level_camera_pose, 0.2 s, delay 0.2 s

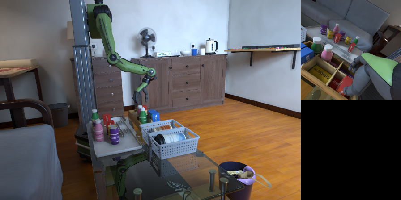R -78 358 1422, 9 99 -7, -92 5 -39, 51, tips 15 13 124, 24 80 125, 7 79 125, -10 41 58. Base. Camera 903, -1 24 97, 100 4 0
R481589606509599493408505461051t500500500i500500500m500500500r500500500 B500500500

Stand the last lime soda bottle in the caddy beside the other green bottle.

R471584595506600496420502440052i500501500m500501500r500499508
